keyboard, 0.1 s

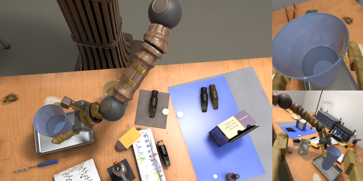R -412 516 489, 83 11 -54, -54 -5 -84, 100. L -254 768 193, -86 50 -6, -8 -1 100, 100. Camera 1774, -1 93 36, 100 1 0

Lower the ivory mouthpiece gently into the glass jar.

L> d9 r5 w1
